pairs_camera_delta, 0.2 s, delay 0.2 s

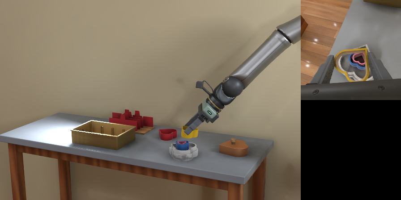R 139 104 1716, -69 69 24, 9 -24 97, 60. Camera 615, -1 -97 -23

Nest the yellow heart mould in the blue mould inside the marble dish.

position x=-19 y=+7 z=+15 rotation rx=-0.5 ry=-11.8 rz=-10.0 grip=-4
